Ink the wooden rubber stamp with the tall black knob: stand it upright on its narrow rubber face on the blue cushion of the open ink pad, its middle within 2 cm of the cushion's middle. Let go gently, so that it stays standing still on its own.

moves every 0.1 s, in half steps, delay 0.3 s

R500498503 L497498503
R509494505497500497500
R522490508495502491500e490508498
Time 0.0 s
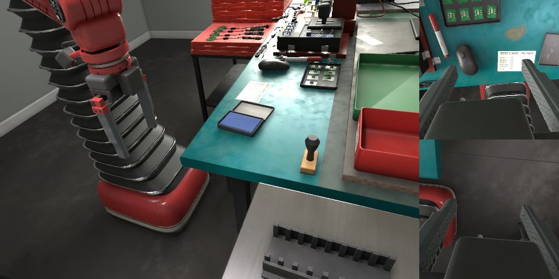C538 R458577349500600500458500409080e427514386 L559544454500600500458500409080e523471487

R544484513490502485500e482518497
R562476516487504477500e475524497
R583470520482506468500e476526502 Le502502496
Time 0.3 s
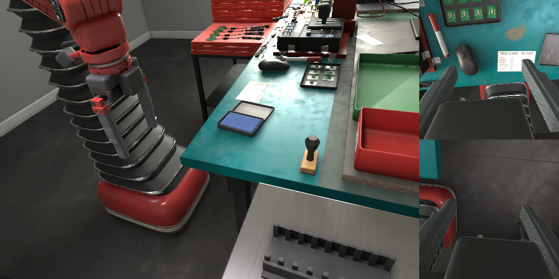C538 R458577349500600500458500409080e427514386 L559544454500600500458500409080e523471487

R600464524480506462500
R611460528477508457500
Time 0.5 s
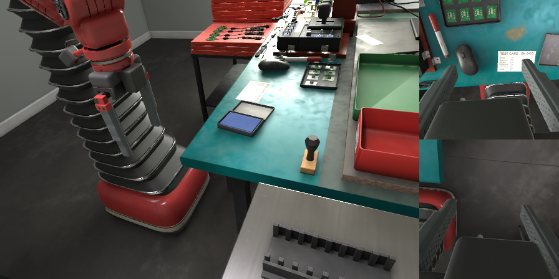C538 R461576350503600498458499409080e425515386 L560544453500600500458500409080e523471487

R618456530478508454500
R622452529476508452500
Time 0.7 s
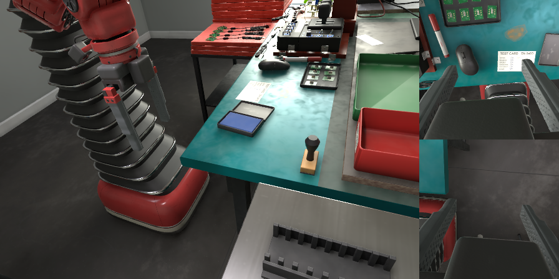C538 R466574351509599493457498410080e423517386 L559544453500600500458500409080e523471487

R625452530476506452500
R623452531476506452500 L498498504
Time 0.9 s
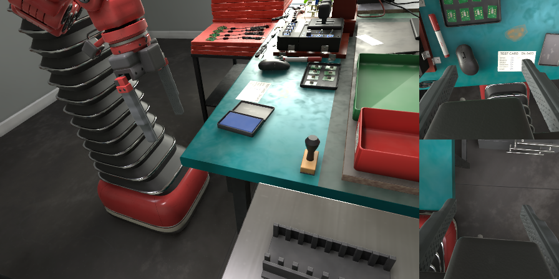C538 R474572353518597487455497411080e422518387 L560544454500600500458500409080e523471487

R625452532474506452500
R622450532474506452500
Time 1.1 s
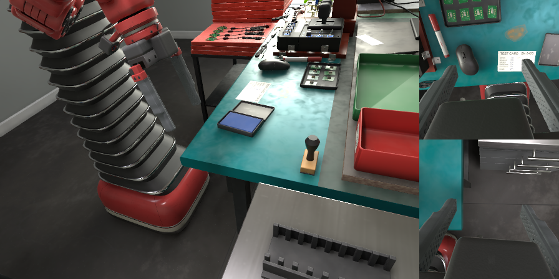C538 R483568354529594481453497412080e421520389 L560544454500600500458500409080e523471487

R621448531474506452500e535546546
R618448530475506453500e538544546
